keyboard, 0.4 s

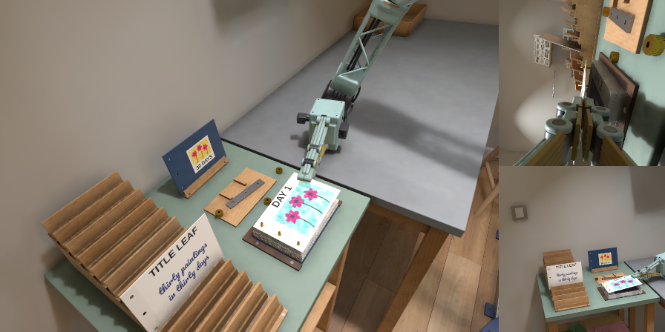R 102 517 546, -40 10 -91, 7 100 8, 1. Base. Camera 574, -5 66 75, 100 7 0

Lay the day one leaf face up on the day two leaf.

> f2 i2 l1 x1
